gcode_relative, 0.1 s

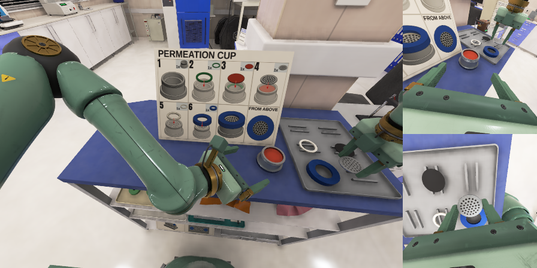R 407 -404 960, 0 -6 -100, -99 -13 1, 55. L 371 -103 977, 50 -78 -38, -84 -54 0, 104. Base. Camera 172 5 1307, 67 5 -74, 7 -100 0

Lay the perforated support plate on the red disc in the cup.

T1 G91 G1 X3.7 Y22.9 Z3.9 A-1.1 B-0.3 C0.2 S48.9
